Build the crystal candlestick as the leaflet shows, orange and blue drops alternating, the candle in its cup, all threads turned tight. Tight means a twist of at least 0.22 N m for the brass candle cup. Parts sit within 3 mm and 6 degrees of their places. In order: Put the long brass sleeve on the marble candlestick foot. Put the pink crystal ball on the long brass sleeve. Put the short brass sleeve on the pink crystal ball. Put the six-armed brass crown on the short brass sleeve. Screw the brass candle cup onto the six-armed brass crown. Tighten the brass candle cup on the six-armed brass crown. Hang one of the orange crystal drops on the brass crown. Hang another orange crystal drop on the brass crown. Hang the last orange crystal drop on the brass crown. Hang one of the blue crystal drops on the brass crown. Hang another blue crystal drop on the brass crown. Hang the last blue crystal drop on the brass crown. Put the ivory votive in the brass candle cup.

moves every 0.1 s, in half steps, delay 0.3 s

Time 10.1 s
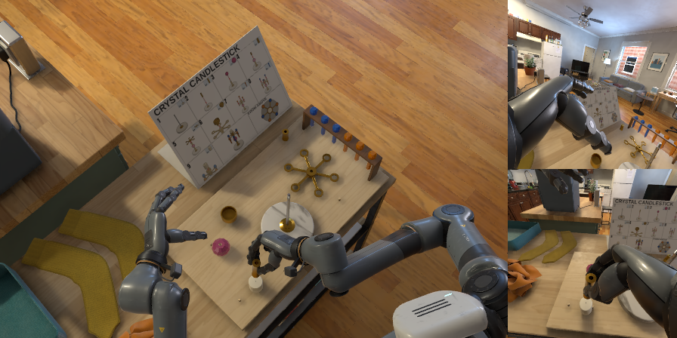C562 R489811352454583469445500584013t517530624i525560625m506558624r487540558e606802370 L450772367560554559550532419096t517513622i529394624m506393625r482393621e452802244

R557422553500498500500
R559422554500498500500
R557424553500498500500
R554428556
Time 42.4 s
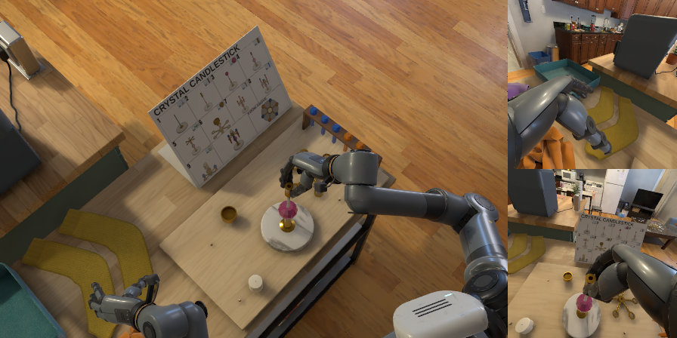C562 R508788391462589476448501586013t518531624i525562625m506559624r487542558e616795374 L407804334483572567597500524096t517513622i529394623m506393625r482393621e472817238

R501510498
R500510500
R500510500
Rt500509498m500499500
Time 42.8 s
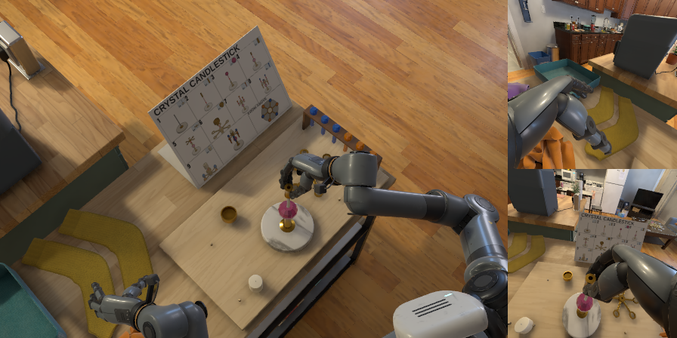C562 R508789391462589476448500586013t518531624i525562625m506559624r487542558e616795373 L407804334483572567597500524096t517513622i529394623m506393625r482393621e472817238

hold
hold
R500514500
R500530500
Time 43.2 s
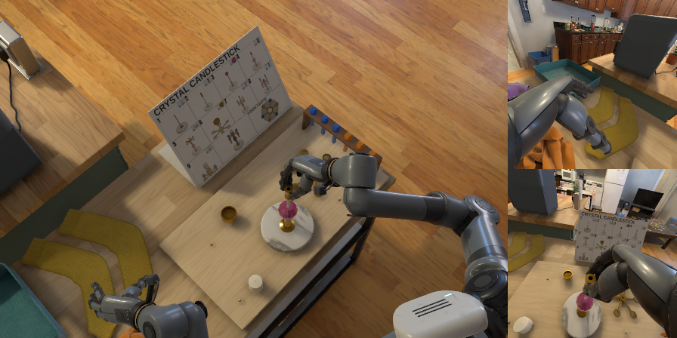C562 R508791391462589476448501586013t517531624i525562625m506560624r487542558e617796373 L407804334483572567597500524096t517513622i529394623m506393625r482393621e472817238

R500548500
R501558498
R500550500
R500538500t502507499i500495499
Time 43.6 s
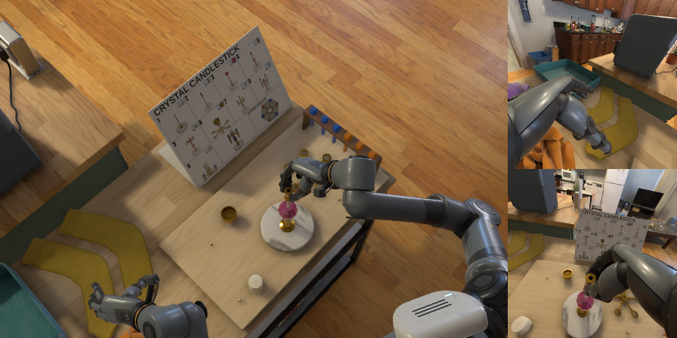C562 R508795391462589476448500586013t516531624i525561625m506560624r487542558e618797372 L407804334483572567597500524096t517513622i529394623m506393625r482393621e472817238

R501528498t501502500i500498500m500499500
R501520498t500499500i500501500m500501500
R498510499t500499500m500502500
Rt500498500i500502500m500502500
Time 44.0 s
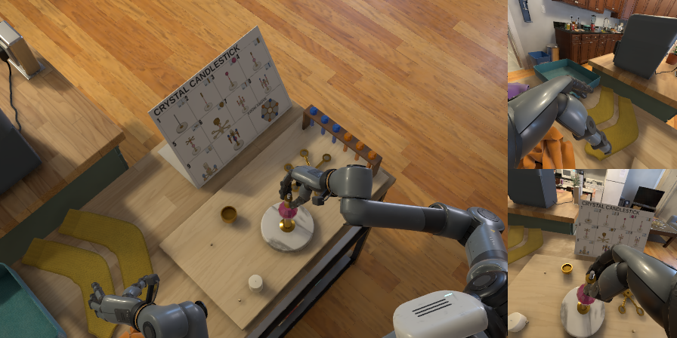C562 R508805391462589476448501586013t516531624i525562625m506560624r487542558e621801368 L407804334483572567597500524096t517513622i529394623m506393625r482393621e472817238

R500500500t500498500i500503500m500503500
Rt500495499i501505499m500506500r500500501
Ri500505499m500506500r500499505
Rt500498499
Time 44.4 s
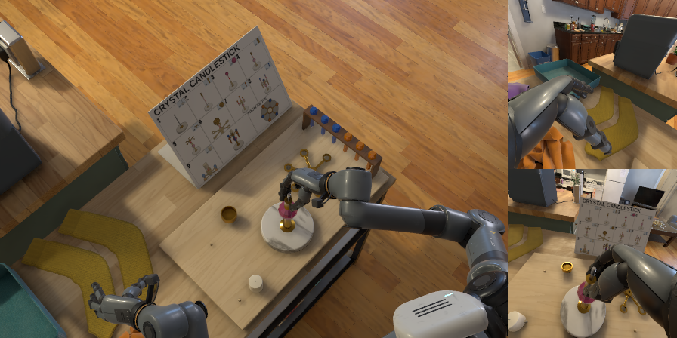C562 R508807390462589476448501586017t516529625i525564625m506562625r487542558e621802367 L407804334483572567597500524096t517513622i529394623m506393625r482393621e472817238

R502496501i500501500r500499505
R507484503r500499505
R514466507e507480515
R523444513e508472520
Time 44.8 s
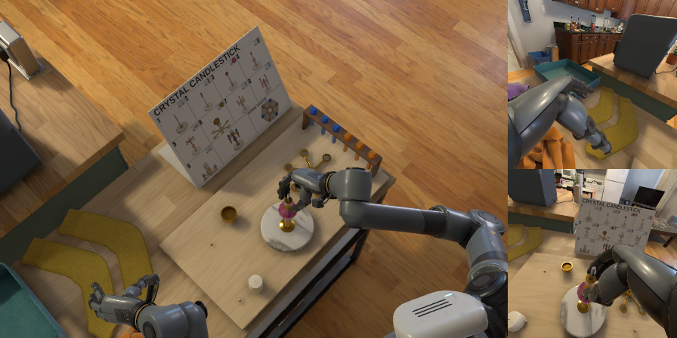C562 R508807390462589476448501586027t516525623i526569624m506568625r487541562e622802367 L407804334483572567597500524096t517513622i529394623m506393625r482393621e472817237

R529428519t501497500i500503500m500503500
R530426517t501491500i501509500m500509500
R524430515t500488500i501512500m500512500
R517446511
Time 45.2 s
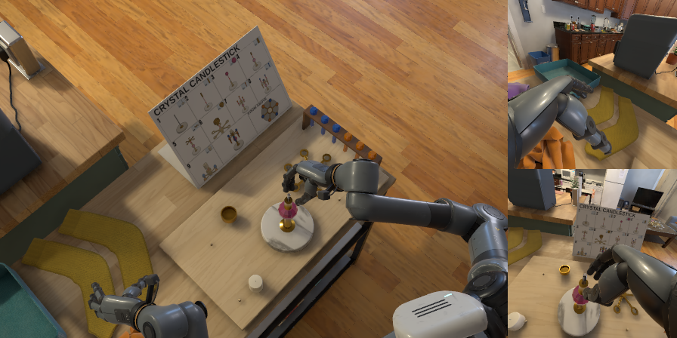C562 R512798393461589476448500586027t516525623i525568625m506568625r487540566e623799369 L407804334483572567597500524096t517513622i529394623m506393625r482393621e472817238

R510464508
R505484504i500501500
hold
hold
